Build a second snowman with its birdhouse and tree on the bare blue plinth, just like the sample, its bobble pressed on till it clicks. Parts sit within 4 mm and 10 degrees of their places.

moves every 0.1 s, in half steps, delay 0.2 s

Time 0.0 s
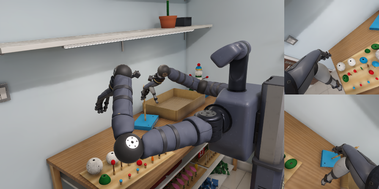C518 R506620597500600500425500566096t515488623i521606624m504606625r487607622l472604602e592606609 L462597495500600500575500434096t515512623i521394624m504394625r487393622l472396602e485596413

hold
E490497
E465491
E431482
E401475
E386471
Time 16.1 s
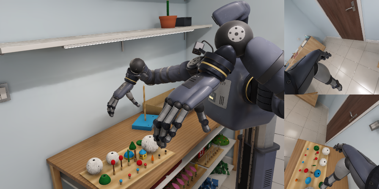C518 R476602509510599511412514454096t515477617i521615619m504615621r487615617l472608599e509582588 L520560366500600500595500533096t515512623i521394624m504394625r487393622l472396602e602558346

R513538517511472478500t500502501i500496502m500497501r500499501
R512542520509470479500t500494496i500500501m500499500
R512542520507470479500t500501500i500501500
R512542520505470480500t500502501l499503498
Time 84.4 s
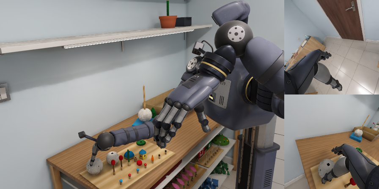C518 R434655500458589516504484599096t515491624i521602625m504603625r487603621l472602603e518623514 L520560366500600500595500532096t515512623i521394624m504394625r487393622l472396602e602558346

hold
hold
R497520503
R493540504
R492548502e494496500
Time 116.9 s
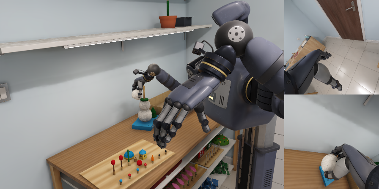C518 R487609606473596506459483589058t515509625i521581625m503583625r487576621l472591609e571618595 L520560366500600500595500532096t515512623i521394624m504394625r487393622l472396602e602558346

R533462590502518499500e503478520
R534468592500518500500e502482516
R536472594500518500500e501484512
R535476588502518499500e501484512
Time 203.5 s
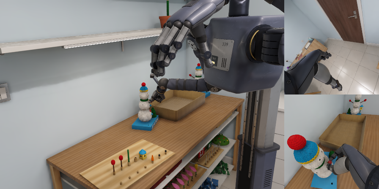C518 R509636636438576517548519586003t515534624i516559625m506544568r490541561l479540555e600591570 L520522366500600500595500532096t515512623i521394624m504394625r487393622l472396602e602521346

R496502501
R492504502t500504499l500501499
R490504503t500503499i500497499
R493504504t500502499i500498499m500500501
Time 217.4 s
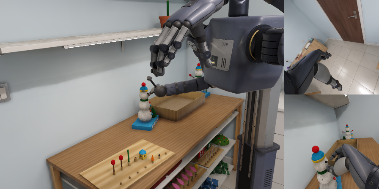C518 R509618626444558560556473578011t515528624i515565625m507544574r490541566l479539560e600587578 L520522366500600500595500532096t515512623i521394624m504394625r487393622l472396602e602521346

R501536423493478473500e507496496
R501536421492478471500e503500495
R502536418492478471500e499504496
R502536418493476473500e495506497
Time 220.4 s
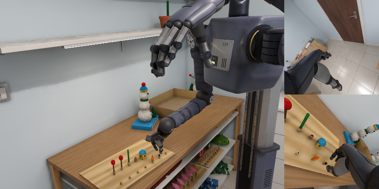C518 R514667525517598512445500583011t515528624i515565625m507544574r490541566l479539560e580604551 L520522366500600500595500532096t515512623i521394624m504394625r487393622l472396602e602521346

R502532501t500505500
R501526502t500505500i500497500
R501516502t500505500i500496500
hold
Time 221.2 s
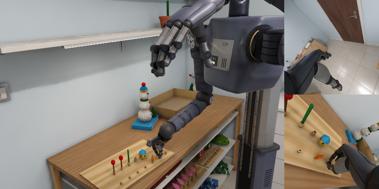C518 R514674525517598512445500583002t515535625i516559625m507544574r490541566l479539560e580604549 L520522366500600500595500532096t515512623i521394624m504394625r487393622l472396602e602521346

R500496500t501515494i502487494m500500497r500500497l501500497
R500480500t502516494i502486494m500500497r500500497
R500462506498500501500t502518493i503484493m500500497l501501498e503496518
R495450526495502504500t503521491i504481491m500500497r500500497l500501498
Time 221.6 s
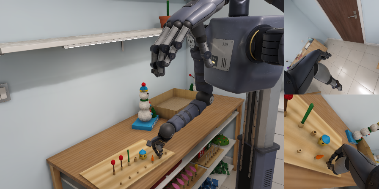C518 R514673525517598512445500583000t515537623i516557624m507544571r490541563l479539557e580604549 L520522366500600500595500532096t515512623i521394624m504394625r487393622l472396602e602521346

R491448548492504508500m500500497l500500498
R486448570487506514500i500480491m500500497r500501497l500500498
R486450585484508517500t505516494i495485494m500500497r500501497l500501498
R485464597485508521500i495495498m500500497l500501498e536460579
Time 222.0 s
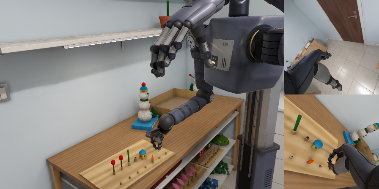C518 R513664530514599508446501584000t512541622i524555623m507544567r490541560l479540554e582602556 L520522366500600500595500532096t515512623i521394624m504394625r487393622l472396602e602521346

R487482603487510522500i497495498m500501498r500501498e538454577
R490496584491508519500t505488506i496511505m499499510r500499509l501498508e532460555
R495502541t506485506i498512505m499499510l501498508
Rm500499508r500499507
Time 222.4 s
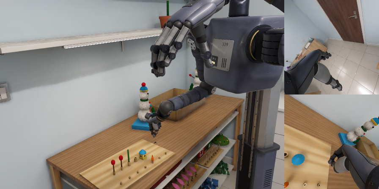C518 R510656550500600497451503587000t509551618i519546620m507545563r490542557l478541551e590594572 L520522366500600500595500532096t515512623i521394624m504394625r487393622l472396602e602521346

Ri498509503m500500503
R499500498
Rt501498501
R501500502
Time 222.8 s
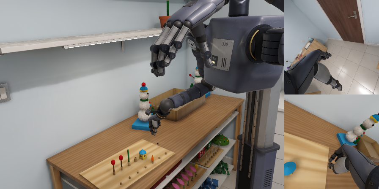C518 R509656555495600495452502588000t514538623i517556625m506543574r490540566l479539559e592591575 L520522366500600500595500532096t515512623i521394624m504394625r487393622l472396602e602521346

hold
hold
hold
hold
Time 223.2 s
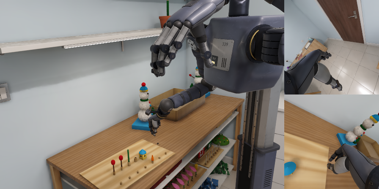C518 R509656555495600495452502588000t515536624i516557625m506543575r490540566l479539559e592591575 L520522366500600500595500533096t515512623i521394624m504394625r487393622l472396602e602521346

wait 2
Rt500498500i499504501
Rt499487502i498516503
Rt500470503i499533502
Rt501461500i499539498
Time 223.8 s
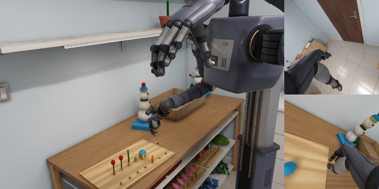C518 R509656555495600495452502588000t515536624i516558626m506543575r490540566l479539559e592591575 L520522366500600500595500533096t515512623i521394624m504394625r487393622l472396602e602521346

Rt501466496i501530495
hold
hold
hold
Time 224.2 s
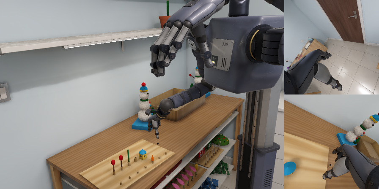C518 R509656555495600495452502588060t515497625i515600625m506543575r490540566l479539559e592591575 L520522366500600500595500532096t515512623i521394624m504394625r487393622l472396602e602521346

hold
hold
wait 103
R504506507495488504500t500502501i500494502
R506510513489476507500t500510502i500483502
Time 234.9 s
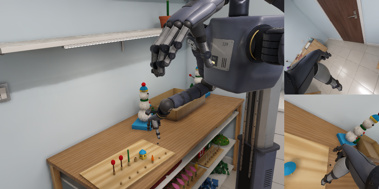C518 R509656555495600495452502588072t515488623i515605624m506543575r490540566l479539559e592591575 L520522366500600500595500532096t515512623i521394624m504394625r487393622l472396602e602521346

R509514516486470508500t500512501i500484501
R509514518484468511500t500513501i500489500
R509514518484466511500t500508500i500489500
R507514519486466510500i500488500
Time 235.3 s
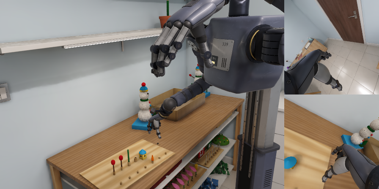C518 R510659557492599486438506578054t515497625i515588625m506543575r490540566l479539559e595585582 L520522366500600500595500532096t515512623i521394624m504394625r487393622l472396602e602521346

R507516519486466510500t500503498i500489500e495448551
R509516516484466511500t500509500i500488500
R509516518484466509500t500511500i500488500
R507514519484468511500t500511500i500494500
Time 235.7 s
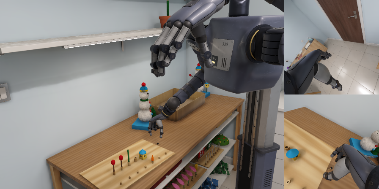C518 R511662561490596474419508559039t515506624i515575626m506543575r490540566l479539559e596574593 L520522366500600500595500532096t515512623i521394624m504394625r487393622l472396602e602521346

R505514519484468511500t500510500i500494500
R507514517486466510500t500511500
R507516517486466510500t500511500
R506516515484466511500t499504499i500495499
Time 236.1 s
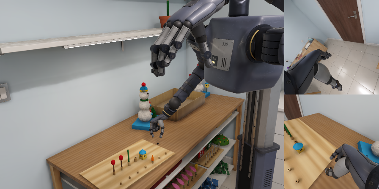C518 R513665564492591460407507536020t516519625i516565626m506543575r490540566l479539559e594567600 L520522366500600500595500532096t515512623i521394624m504394625r487393622l472396602e602521346

R504516515484466511500t501512497i502487496m500500497r500500498l500500499
R504516515486468508500t500502499i500499499m500501500r500500501l500500501
R503520512489476507500t500508498i500496498m500500499r500500499l500500499
R504524505493484504500t500511497i501492497m500500497r500500497l500500497
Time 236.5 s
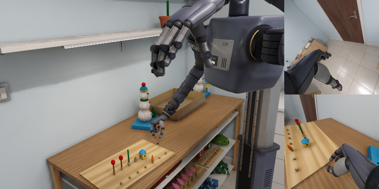C518 R515669567497586449401502511003t516531623i517555624m506543573r490540565l479539559e589566602 L520522366500600500595500532096t515512623i521394624m504394625r487393622l472396602e602521346

R502516499496492501500t501512497i502489496r500500497l501500497
Rt499494503i498510503m500500502r500500502l500500502
R500500500t499492503m500500502r500500502l500500502
Rm500500502r500500502l500500502
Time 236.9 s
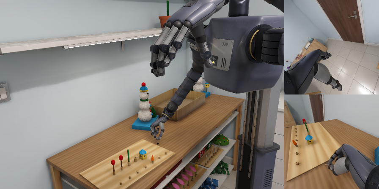C518 R515672568500584445400500500000t516539621i517551622m506543571r490540563l479539557e585569601 L520522366500600500595500533096t515512623i521394624m504394625r487393622l472396602e602521346

Rm500500501r500500501
hold
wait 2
R501514498
R500528494501500502500t500504500i500496500
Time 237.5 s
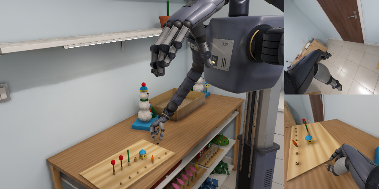C518 R515672568500584445400500501007t515531624i515562625m506544574r490540566l479539559e585569601 L520522366500600500595500532096t515512623i521394624m504394625r487393622l472396602e602521346

R500532494t501505499i501495499
R500528494t502517495i503484495m500500498r500501498l500501498
R499516498t500502499i500497499m499500500r500501500l500501500
Rt500505499i500495499m500500498r500500499l500500499
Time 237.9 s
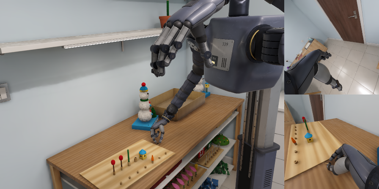C518 R515677567499584445400500501002t515534624i516559625m506544574r490540566l479539559e585573598 L520522366500600500595500532096t515512623i521394624m504394625r487393622l472396602e602521346

Rt499502499i500498499m500500498r500500498l500500499
Rl500500498
Rm500500498
R502494499r500500499
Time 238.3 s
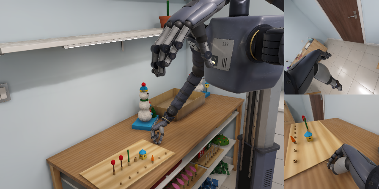C518 R515678567499584445400499501000t516538623i516555624m506544572r490540564l479539558e584575597 L520522366500600500595500532096t515512623i521394624m504394625r487393622l472396602e602520346

R502484499
R500476500
R500474500t500502500i500498500
R500484500t500503500i500498500m500500499l501500499
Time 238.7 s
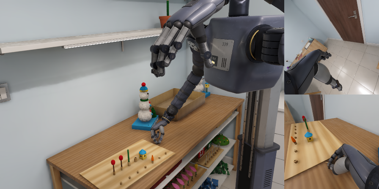C518 R515677566499584446400500501000t516539622i517554623m506544570r490541563l478540557e585573598 L520522366500600500595500533096t515512623i521394624m504394625r487393622l472396602e602521346

Rt500504499i500497499r500501499
Rt500498501i500503501m500500504r500500504l500500503
Rt501506498i501494498m500500502r500500502l500500502
Rt500499501i500502501m500500503r500499503l500500503
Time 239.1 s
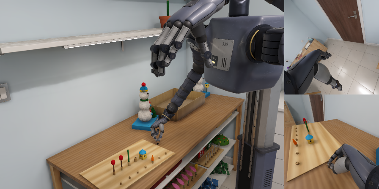C518 R515673567499584446400500501000t515540622i517553623m506544569r490541562l479540556e585571600 L520522366500600500595500533096t515512623i521394624m504394625r487393622l472396602e602521346

Rt501506498i501495498m500500499r500500499l500500499
Rt499496502i499504502m500500502r500500501l500500501
Rt499491502i498508502
Rt499489501i498510501
Rt500493500
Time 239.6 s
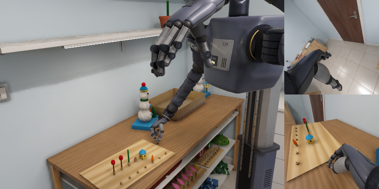C518 R515674567499584446400500501000t515540623i517554624m506544572r491540565l479539558e585571600 L520522366500600500595500532096t515512623i521394624m504394625r487393622l472396602e602521346

hold
hold
hold
hold
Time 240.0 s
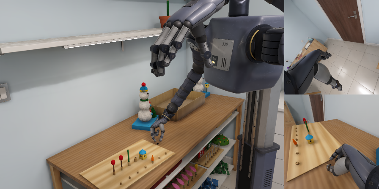C518 R515674567499584446400500501008t515530624i515563625m506544574r490540566l479539559e585571600 L520522366500600500595500532096t515512623i521394624m504394625r487393622l472396602e602521346

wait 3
Rt500499501i500502501
Rt500491502i499512502
Rt500477502i499526502
Rt500466500i499534499
Rt501468497i501528496
hold
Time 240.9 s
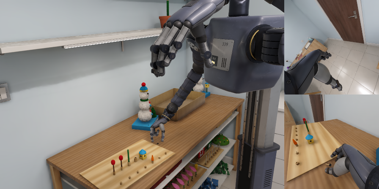C518 R515674567499584446400500501035t515514627i514584628m506544574r490540566l479539559e585571600 L520522366500600500595500532096t515512623i521394624m504394625r487393622l472396602e602521346

Rt500492498
hold
hold
R500504500506506498500t500508501i500493500
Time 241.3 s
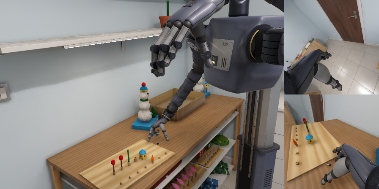C518 R515674567499584446400500501070t515488623i515602625m506544574r490540566l479539559e585571600 L520522366500600500595500533096t515512623i521394624m504394625r487393622l472396602e602521346

R501508498514512498500t500512501i500488500
R503508495518516497500t500514499i500489498
R501508498518516499500t500511494i500489488
R501508498516516500500t500512488i501488483
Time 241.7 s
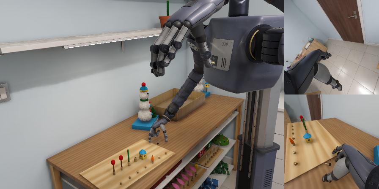C518 R515675566497587451400501506055t515498624i515592625m506544574r490540566l479539559e587571600 L520522366500600500595500532096t515512623i521394624m504394625r487393622l472396602e602521346

R501510498516516498500t501511485i501490486
R499508498514512498500t501512489i501490494
R499506498510510499500t501512494i501490499
R500504500506506498500t501509498i501489500
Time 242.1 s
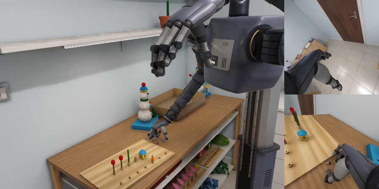C518 R515677566493593463402500518031t516514610i516577608m506544574r490540566l479539559e593573596 L520522366500600500595500533096t515512623i521394624m504394625r487393622l472396602e602521346

Rt501510499i501495500
R500500500i501496500
Rt499497499i500497499
Rt500501498i502490496m500500498r500500498l500500498
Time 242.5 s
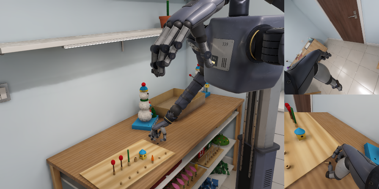C518 R515678566493594466402500521013t517527607i518566608m506544574r490540566l479539559e594575594 L520522366500600500595500532096t515512623i521394624m504394625r487393622l472396602e602521346

Rt500501500i500499500m500500501r499500500l500499500
Ri499502501m500500501l500500501
Rt501501501r500500501
Rt500501500
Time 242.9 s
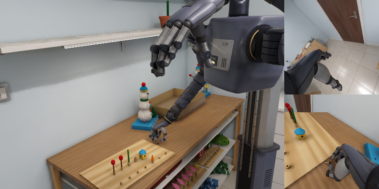C518 R515678566493594466402500521008t517529606i519561607m506544574r490540565l478539559e594575594 L520522366500600500595500532096t515512623i521394624m504394625r487393622l472396602e602521346

hold
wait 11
R499510498
R499522496
R499524496501500502500
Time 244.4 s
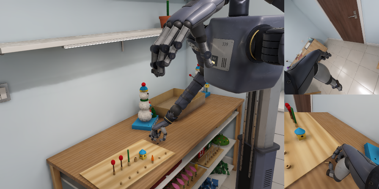C518 R515678566493594466402500521008t517530606i518563608m506544574r490540566l478539560e594575594 L520522366500600500595500532096t515512623i521394624m504394625r487393622l472396602e602521346

R499520498
R499514498
R499512498
Ri499502501
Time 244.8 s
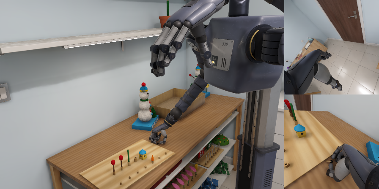C518 R515682566492594466402500521008t517530606i518563607m506544574r490540566l478539560e594579590 L520522366500600500595500532096t515512623i521394624m504394625r487393622l472396602e602521346

Rt500504500i500498501
Rt500504501i500497501
Rt500504501i500496501
Rt500503501i501496501
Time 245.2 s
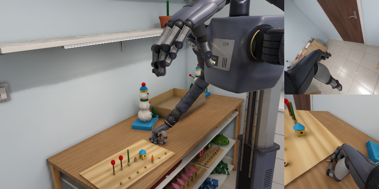C518 R515683566491594467402499522007t518531606i518562607m506544574r490540566l478539560e595580589 L520522366500600500595500532096t515512623i521394624m504394625r487393622l472396602e602520346

Ri501495500
Rt499502500i500495500
Rt500499500i500499500
Rt500501499i500498498m500500497r500500498l501500498
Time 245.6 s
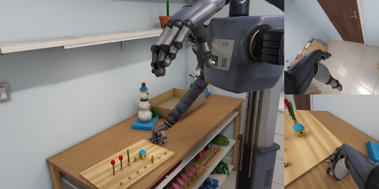C518 R515683566492594467402499522001t518535606i519557608m506544574r490540566l478539560e594579590 L520522366500600500595500532096t515512623i521394624m504394625r487393622l472396602e602521346

Rt500502498r500500497
Rt500503499i500497499m500500497r500500497l501500497
Rm500500497r500500497
Rm500500497r500500497l500500498
